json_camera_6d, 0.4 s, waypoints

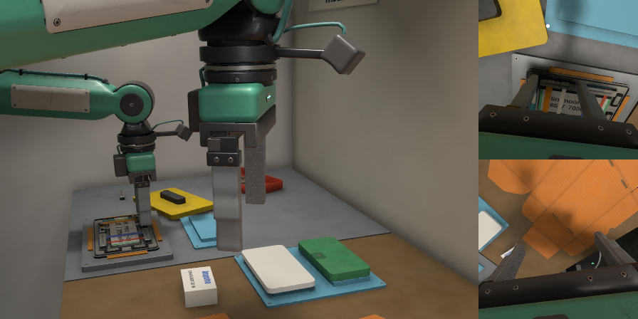R 4 48 469, 3 97 24, -21 24 -95, 110. L -180 99 946, 4 97 24, 28 22 -93, 62. Base. Camera 353, -3 -97 -24
{"right": {"position": [0.004, 0.048, 0.469], "rotation": [0.978, 0.024, -0.206, -0.206, 0.238, -0.949], "gripper": 0.110}, "left": {"position": [-0.180, 0.099, 0.946], "rotation": [0.959, -0.102, 0.266, 0.282, 0.222, -0.933], "gripper": 0.062}, "base": [0.000, 0.000, 0.000]}

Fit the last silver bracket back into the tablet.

{"right": {"position": [0.004, 0.048, 0.469], "rotation": [0.978, 0.023, -0.207, -0.206, 0.239, -0.949], "gripper": 0.110}, "left": {"position": [-0.244, 0.056, 1.083], "rotation": [0.959, -0.103, 0.266, 0.283, 0.220, -0.934], "gripper": 0.062}, "base": [0.000, 0.000, 0.000]}
